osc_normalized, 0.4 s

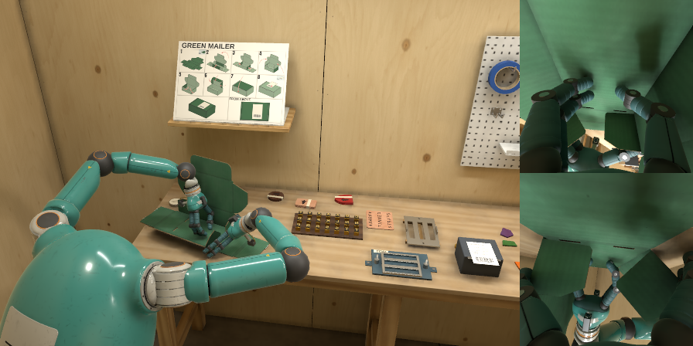R 538 -70 848, 6 79 -61, -99 -4 -15, 126, tips 0 -103 125, 12 102 129, -12 102 129. L 557 4 840, -6 -35 -93, 100 0 -6, 30, tips 0 21 143, 12 -26 144, -12 -26 146. Base. Camera -609 -904 1863, 76 44 -47, 49 -87 -2

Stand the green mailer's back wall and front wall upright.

[0.008, -0.005, 0.009, -0.007, 0.015, -0.014, -1.00, 0.000, 0.005, -0.001, 0.000, -0.080, 0.049, 0.000, 0.000, 0.000, 0.000, 0.000, 0.000, 0.000, 0.000, 0.000, 0.45, 0.000, 0.000, 0.000, 0.000, 0.000, 0.000, 0.000, 0.000, 0.000, 0.000, 0.000, 0.000]
